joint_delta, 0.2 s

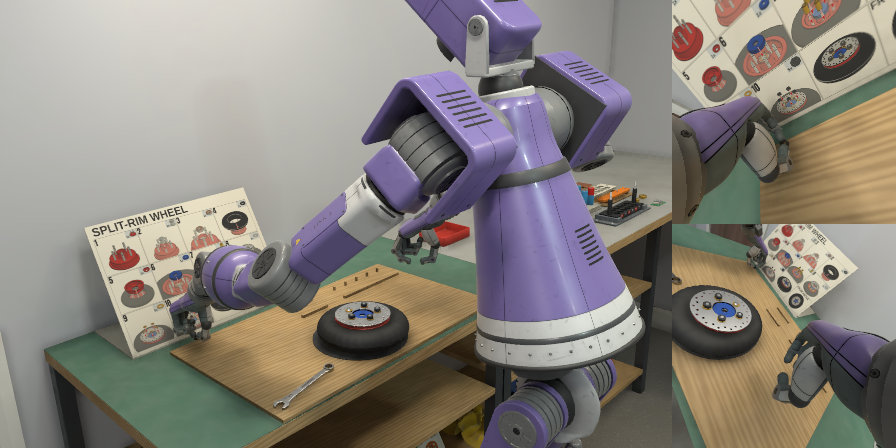R joints 43 68 -61 130 34 -51 38, 356 -176 121, -1 0 -100, 87 50 -1, 9, tips 17 30 106, 18 64 108, 6 43 74, -10 40 66. L joints 53 26 -41 55 26 -46 29, 610 266 17, 0 0 -100, -99 -13 0, 1, tips 17 -36 106, 18 -60 108, 6 -43 69, -10 -40 62. Torso joints 516. Base. Camera -591 967 709, 69 -65 -31, -70 -71 -5

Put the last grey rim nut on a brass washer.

R500500500500500500500501t500501500i500500500m500500500r500500499 L468527503607494450523499t500497499i500503498m500500497r500500497 B500500500
